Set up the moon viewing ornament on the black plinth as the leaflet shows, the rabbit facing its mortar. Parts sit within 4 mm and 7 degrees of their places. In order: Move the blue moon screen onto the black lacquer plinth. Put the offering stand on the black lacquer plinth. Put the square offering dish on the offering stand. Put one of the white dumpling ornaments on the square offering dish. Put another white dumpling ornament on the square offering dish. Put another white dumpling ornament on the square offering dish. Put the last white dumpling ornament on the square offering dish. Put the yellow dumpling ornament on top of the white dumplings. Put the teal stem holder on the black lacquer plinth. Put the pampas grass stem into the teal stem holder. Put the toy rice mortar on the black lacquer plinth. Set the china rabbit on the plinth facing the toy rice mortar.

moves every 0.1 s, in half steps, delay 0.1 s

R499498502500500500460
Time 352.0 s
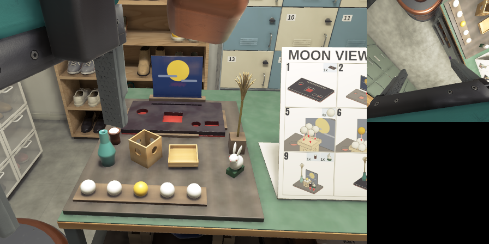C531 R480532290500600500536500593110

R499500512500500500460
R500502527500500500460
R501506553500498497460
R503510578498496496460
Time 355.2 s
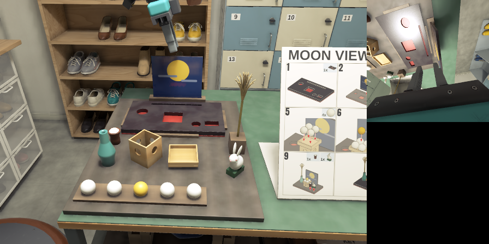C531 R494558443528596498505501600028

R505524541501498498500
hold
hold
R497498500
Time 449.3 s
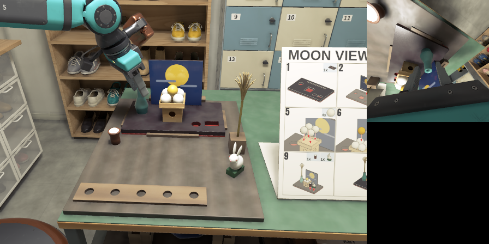C531 R470580426530592524438500579039

R556448442507504490500
R582458424511504485500
R596470414513506482500
R604482410514506481500
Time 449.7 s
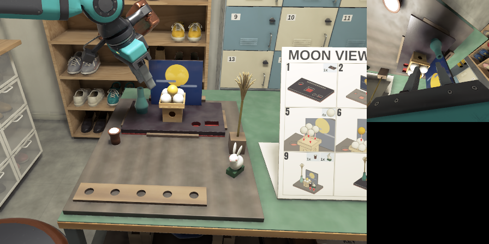C531 R480572417535590527440499580039

R608488408514506478500
R608492408515506476500
R609492406515506476500
R608492405515508476500
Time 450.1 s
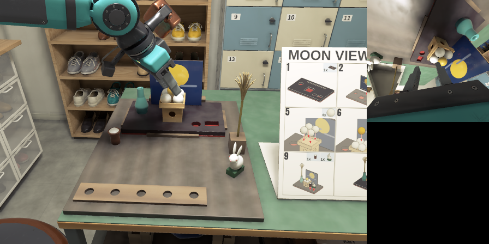C531 R497571402546582533442499581039

R607492407514508478500
R602496413511506481500
R594498425509504484500
R578502450507504487500
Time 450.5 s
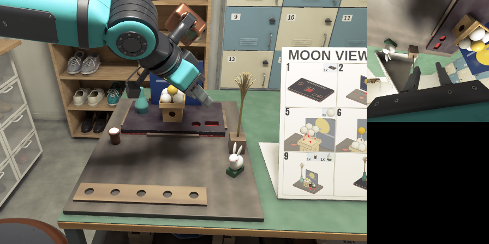C531 R513570389555575537445499583039

R560506474
R537504492
hold
hold
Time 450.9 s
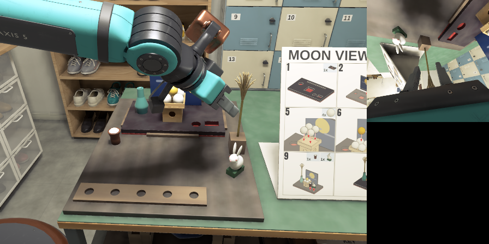C531 R525571382559571539446499584039

hold
hold
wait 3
R510502507500500500487
R524508515
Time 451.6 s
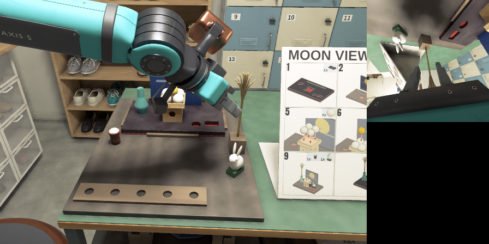C531 R525571382559571538446500584039

R539514525498500499500
R545518527
R537514524
R527510517
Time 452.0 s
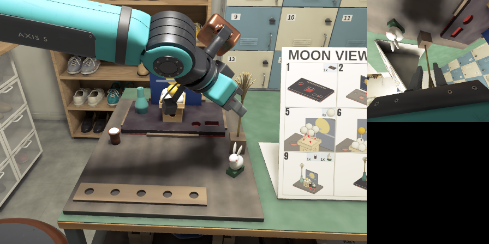C531 R530573386559571538446500584026

R513502509
hold
hold
hold
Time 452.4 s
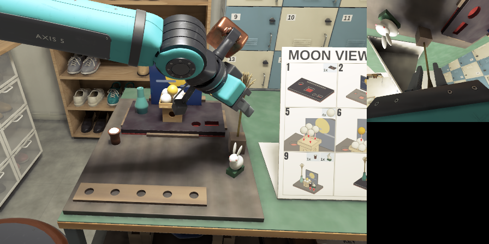C531 R534575388560571538446501584026

R498498499500500500494
hold
R498498499500500500494
R497498500500500500494
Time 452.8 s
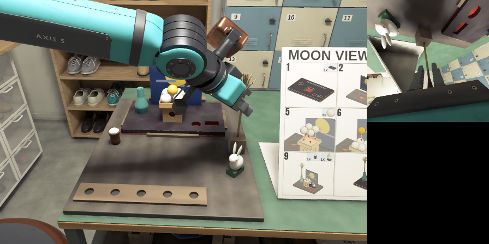C531 R534575388560571538446501584020

hold
R497496500500500500495
hold
R497496498501500498497
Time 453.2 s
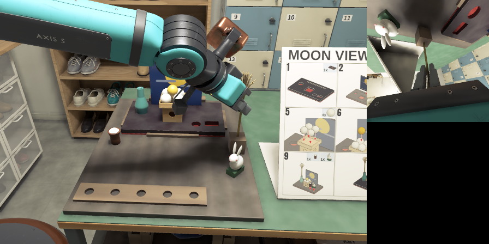C531 R534575388560571538446501584009

hold
hold
R498498499500500500497
hold
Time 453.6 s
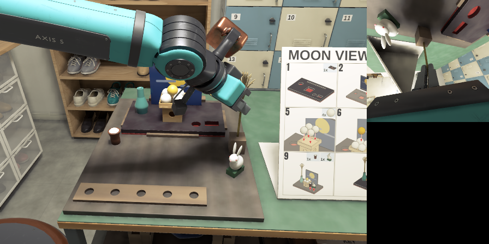C531 R534575388560570538446500584005

hold
R498498499500500500504
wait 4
R497482498
R497466498
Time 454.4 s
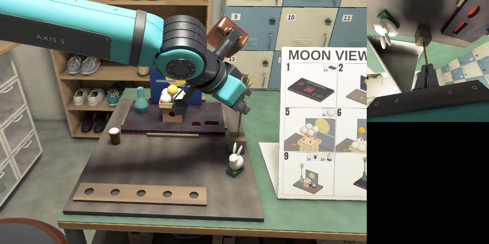C531 R534575388560571538446500584005

R497442498
R497428498
R497420498
R498424499
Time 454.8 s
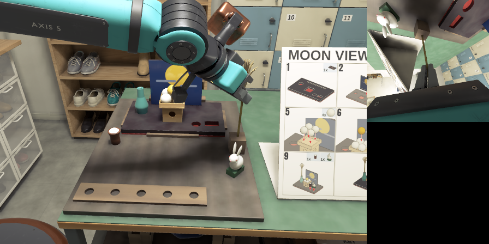C531 R534567388559571539446500584005

R498436499
R497452500
R498472499
hold
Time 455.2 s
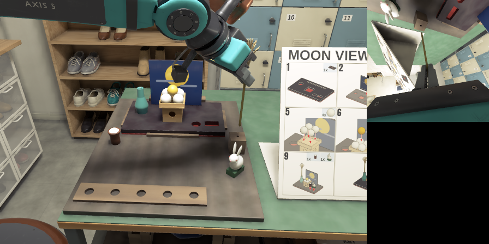C531 R534556388560571538446500584005

hold
R496496499
R496496499
hold
hold
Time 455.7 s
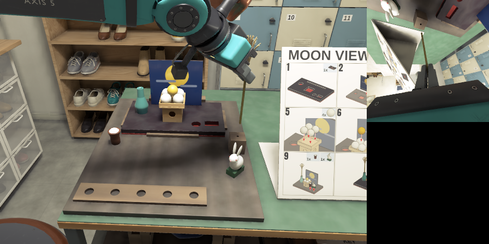C531 R534556388560571538446500584005

R486492505
R472484515
R452472529500498500500
R435464539
R419456550500496500500
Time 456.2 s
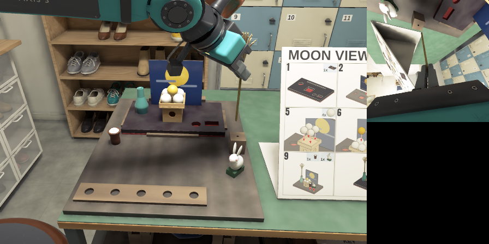C531 R530554391560571538446500584005

R408450557500496500500
R397448564500496500500
R393452566500494500500
R390462567
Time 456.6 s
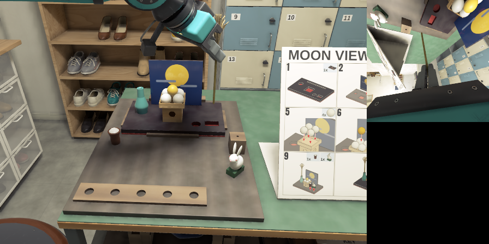C531 R517547399559571539444500583005

R389470568502494501500
R387480569502494501500
R387490569
R387502569499494502500
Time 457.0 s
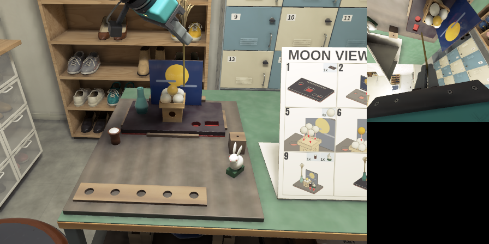C531 R500542410558571541442500582005

R389510568
R397516564
R408520557502496501500
R428522545
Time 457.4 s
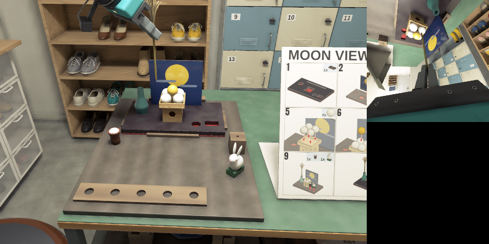C531 R480544423557571541440501580005

R449524530
R471518516
hold
hold
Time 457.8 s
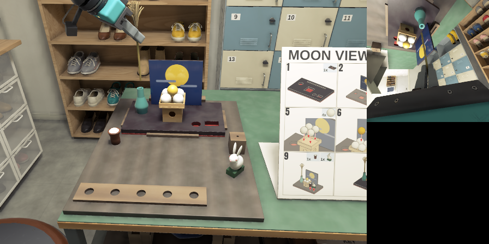C531 R472547428556571543439500579005

hold
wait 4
R497500500
R498504503
R498508503
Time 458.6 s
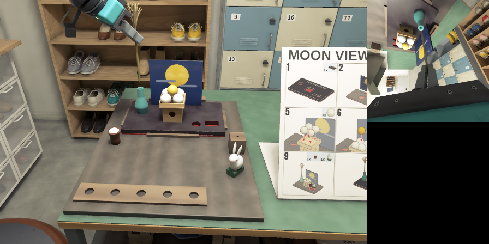C531 R472548428556571543439500579005

R498510503
R497510500
R497510500
R497510500
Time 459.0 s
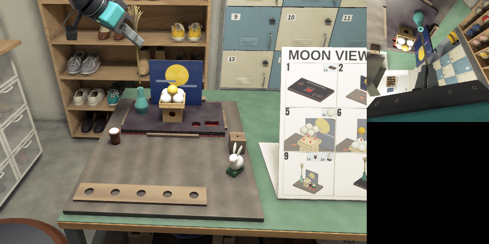C531 R472550428556571543439500579005

R497510500
R497512500
R497512500
R497512500
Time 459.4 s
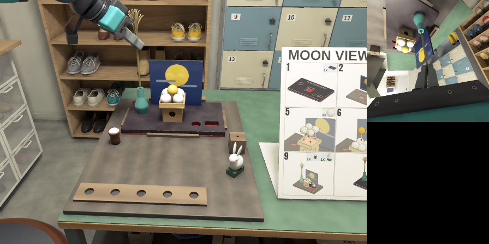C531 R472552428556571543439500579005

R498512499
R497510498
R497510498
R497510500
